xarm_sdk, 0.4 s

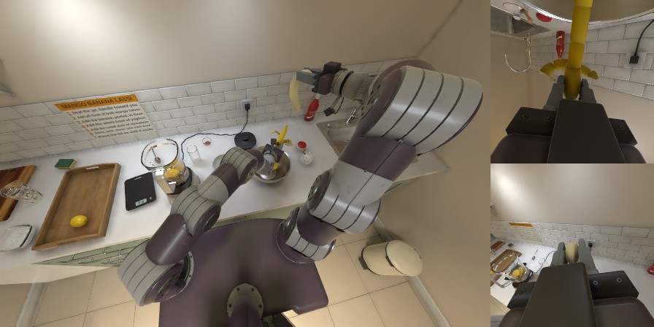R 520 -329 1555, 88 42 -21, 43 -90 -1, 25. L 539 -309 1171, 75 -59 -30, 64 76 11, 31. Base. Head -12 56. Camera 12 -18 1852, 54 -11 -83, -21 -98 0
right.set_servo_cartesian([520.1, -328.5, 1554.9, -177.8, -77.7, 23.4])
right.set_gripper_position(230)
left.set_servo_cartesian([538.9, -309.5, 1170.6, 160.2, 71.4, 121.3])
left.set_gripper_position(283)
base.move(0.0, 0.0, 0.0)
head.move(-12.0, 56.4)

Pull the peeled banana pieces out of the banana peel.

right.set_servo_cartesian([520.2, -328.7, 1555.1, -177.8, -77.7, 23.3])
right.set_gripper_position(209)
left.set_servo_cartesian([552.9, -305.9, 1263.2, 172.8, 77.8, 139.5])
left.set_gripper_position(215)
base.move(0.0, -0.3, 0.0)
